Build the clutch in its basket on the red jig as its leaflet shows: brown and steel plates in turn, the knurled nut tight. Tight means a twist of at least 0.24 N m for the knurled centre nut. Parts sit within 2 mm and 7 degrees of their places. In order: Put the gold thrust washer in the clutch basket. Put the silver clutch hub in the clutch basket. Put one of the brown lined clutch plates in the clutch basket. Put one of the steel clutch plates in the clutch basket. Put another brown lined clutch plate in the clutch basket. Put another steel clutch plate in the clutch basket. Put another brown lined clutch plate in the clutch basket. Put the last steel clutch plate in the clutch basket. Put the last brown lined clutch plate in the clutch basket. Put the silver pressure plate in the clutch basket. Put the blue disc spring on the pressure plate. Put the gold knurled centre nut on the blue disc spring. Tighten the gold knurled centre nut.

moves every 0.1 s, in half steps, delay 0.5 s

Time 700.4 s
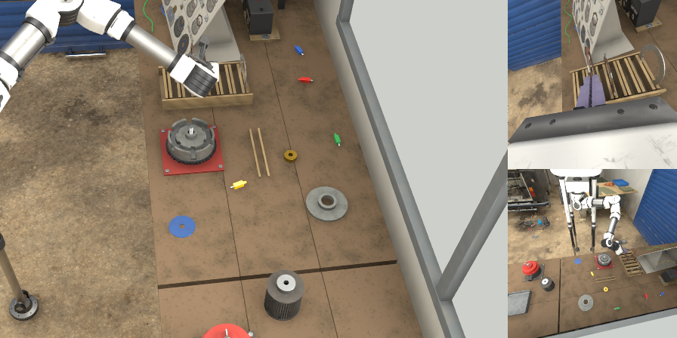C551 R479831609489556582599505510002e406765584

R498510433514540553500
R497516430517538553500
R496520427519538554500
R498522426520538555500
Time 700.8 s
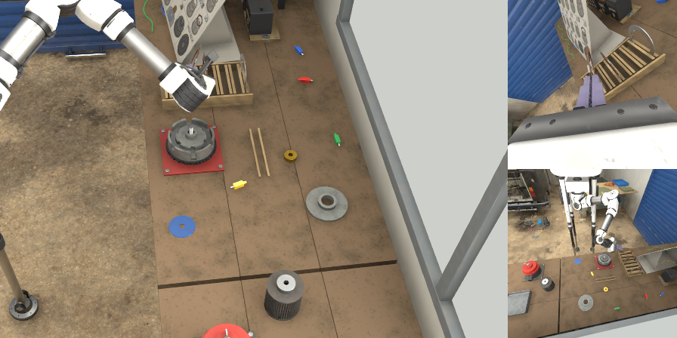C551 R479825596497547588590539482002e409755580

R498524421522536554500
R498528418523534552500
R498532421524530550500
R498534426523526545500
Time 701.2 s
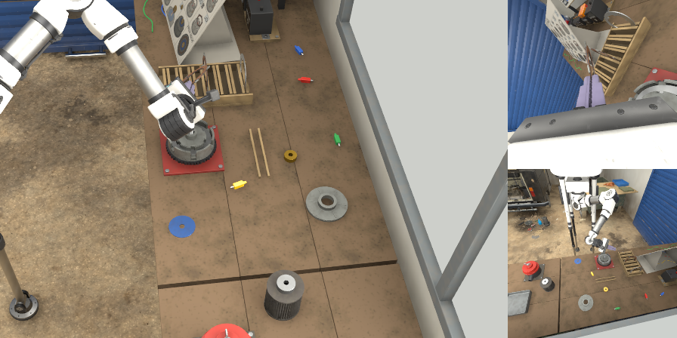C551 R478827582508537592560572466002e416751573

R499532438516518533500
R500528454509510518500
R501516477504504508500
R500506493
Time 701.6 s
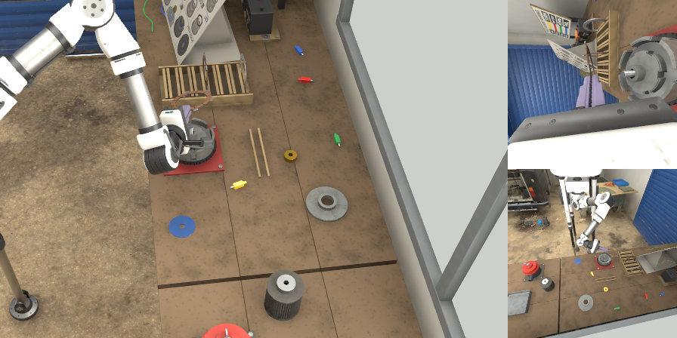C551 R477834563521526594513595471002e431753560

hold
hold
R501518503
R501536503499500502500
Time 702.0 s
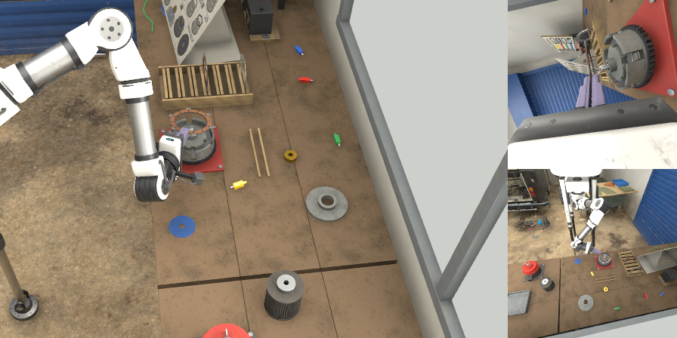C551 R477839553526522594495598479002e439758553

R499540502
R500532500498502499500
R500528500
R500524500
R501516498
